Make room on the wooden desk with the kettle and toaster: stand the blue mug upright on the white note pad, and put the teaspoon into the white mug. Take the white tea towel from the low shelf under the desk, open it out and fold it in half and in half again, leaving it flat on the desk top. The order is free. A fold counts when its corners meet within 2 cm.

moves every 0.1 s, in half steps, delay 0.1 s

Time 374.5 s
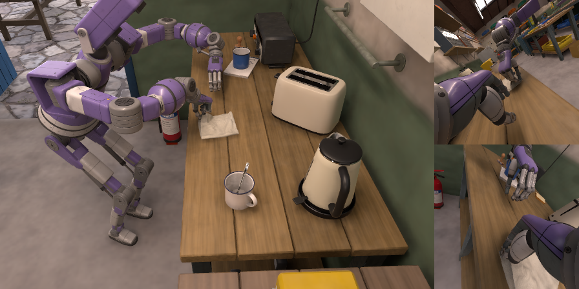C542 R478706527497600497565505576000t516538623i517556623m507544566r490541560e426645446 L491694567499594465501535594040t515481624i521426625m504425625r488425621e434656647

R500480502i499506502m500500503r500499505
R500474500m500500502r500499504
R498470500
R500470500m500500502
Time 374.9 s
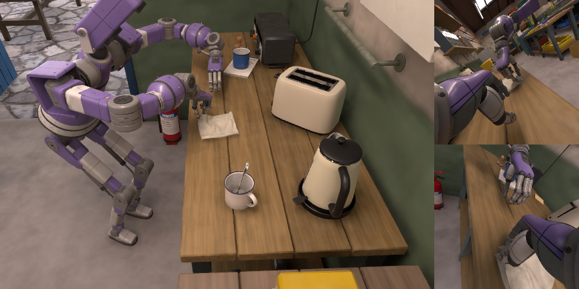C542 R478701527497600496565505576010t515529624i515565626m506543571r490540565e426643446 L491694567499594465501535594040t515481624i521426625m504425625r488425621e434656647

R500476500m500500502
R500482500m500500502
R500490500t500501500
hold
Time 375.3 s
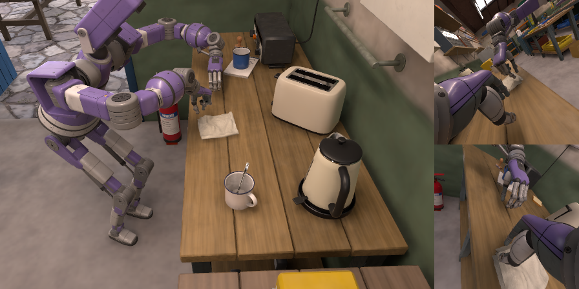C542 R478696527497600496565505576011t515529624i515565626m506543574r490540566e426640446 L491694567499594465501535594040t515481624i521426625m504425625r488425621e434656647

hold
R502500502502500498500 L505502490
R502502504504500496500 L512502479
R506506506506502494500 L521504460
R507508511509502491500 L528506446
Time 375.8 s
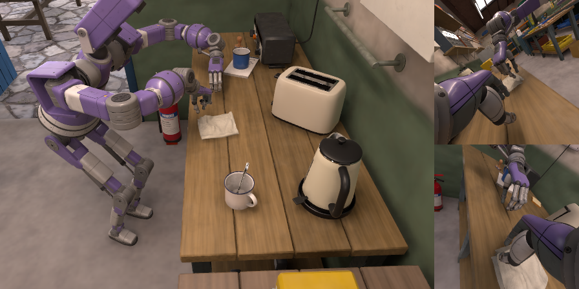C542 R478696528499600498565502576010t515530624i515565626m506543574r490540566e426641446 L492694564499594465501535594040t515481624i521426625m504425625r488425621e437659644

R509508513513500489500 L531506436
R509508513513500489500e496514494 L534506432
R509508513513502487500e496516494 L534506430
R507510513513502487500e496520494 L536508433
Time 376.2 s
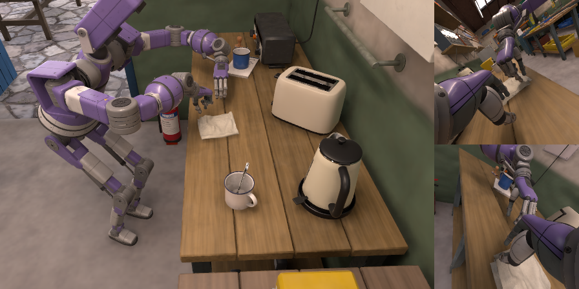C542 R480698531506600506566491575010t515530624i515565626m506543574r490540566e425644444 L499696550499594465501535594040t515481624i521426625m504425625r488425621e447664635

R505512510513500491500 L533510434
R505510508511500493500 L529508436
R504512506506500494500 L520510447
R502514504 L511512457
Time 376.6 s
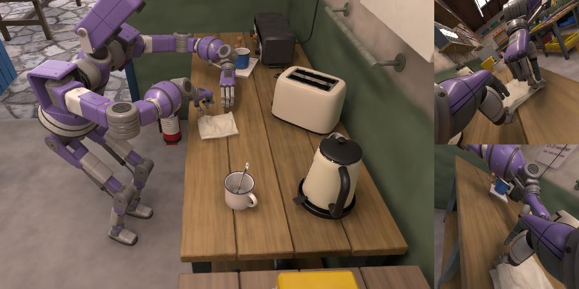C542 R482700533513598514565481573010t515530624i515565626m506543574r490540566e424649443 L505697537499594466501534594040t515481624i521426625m504425625r488425621e455667624

R502510502 L507514464
R500508500 L503514468500500498500
L500512478e507496491
L499508486e504496494
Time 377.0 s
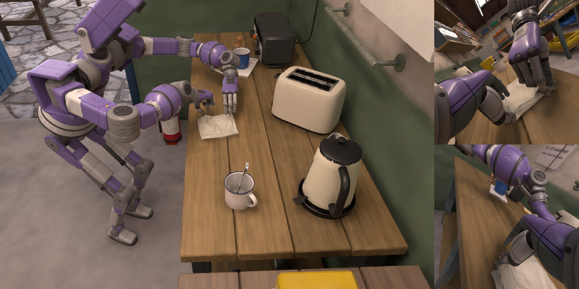C542 R482702534514598515565480573010t515530624i515565626m506543574r490540566e424650443 L506700530499594466501534594040t515481624i521426625m504425625r488425621e457669620

L500502494
hold
hold
hold
R500502500 L500502500
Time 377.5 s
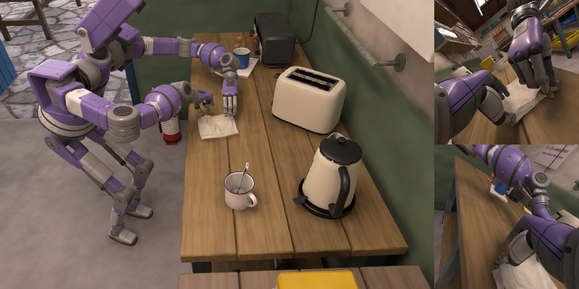C542 R482702534513598515565480573010t515530624i515565626m506543574r490540566e424650443 L506701528500594466501534594040t515481624i521426625m504425625r488425621e458668619

R500506500 L500504500
R502510500 L502508500
R502512500 L502508500
R500510500 L502508500
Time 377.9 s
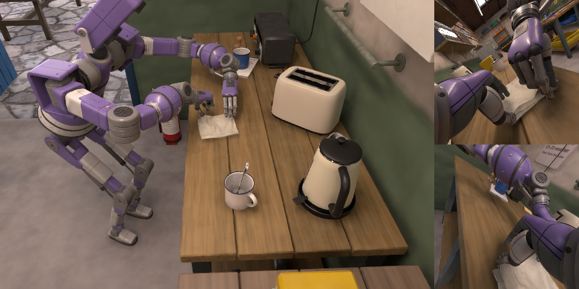C542 R482704534513598515565480573010t515530624i515565626m506543574r490540566e424651443 L506702528500594466501534594040t515481624i521426625m504425625r488425621e458668619

R500508500
L500502498
hold
hold
